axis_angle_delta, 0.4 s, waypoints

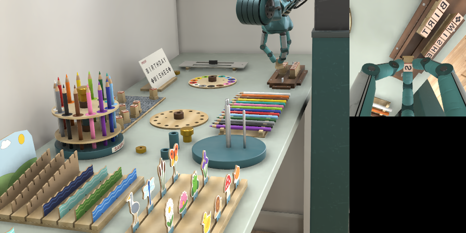R 64 -237 83, -3 -10 -99, -100 -1 3, 14, tips 0 -16 152, 15 9 152, -10 6 152. Base. Camera -179 1640 515, 30 -90 -31, -95 -29 -6

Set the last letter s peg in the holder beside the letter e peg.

position: -3.8 -0.9 -0.1; rotation: 0.12 -0.26 -0.96 29.4; gripper: 0.0; thumb: 0.1 1.0 -0.5; index: -1.0 -1.1 -0.6; middle: 0.4 -0.1 -0.2
base: 0.0 0.0 0.0
